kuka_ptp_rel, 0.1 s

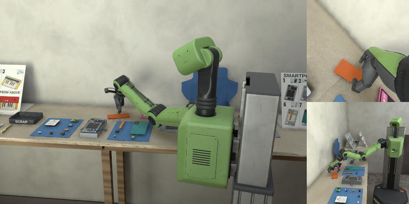R joints 59 39 55 -88 32, 607 -590 36, -1 -1 -100, 48 -88 1, 38, tips 15 10 114, 15 83 115, 6 44 75, -10 40 66. Torso joints 507. Base. Camera -48 934 675, 26 -90 -34, -96 -28 0

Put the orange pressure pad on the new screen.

PTP_REL {A1 -0.68, A2 -0.10, A3 -0.14, A4 0.62, A5 0.41}
GRIP(38.3)
